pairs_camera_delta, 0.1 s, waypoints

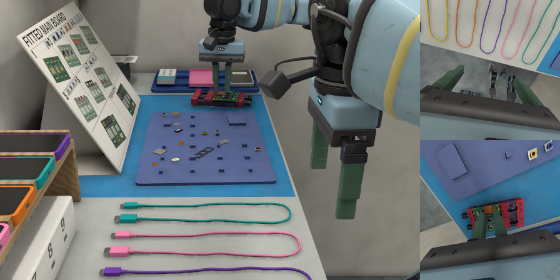R 31 -136 1203, 1 91 42, -99 -5 13, 17. L 149 52 575, 0 91 41, -4 -41 91, 110. Base. Camera 426, 0 -91 -41

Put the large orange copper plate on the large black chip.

R: position x=+13 y=+3 z=+16 rotation rx=+0.1 ry=+2.9 rz=+1.4 grip=-2 | L: position x=+0 y=+0 z=+0 | base forward=+0 left=+0 turn_left=+0.0
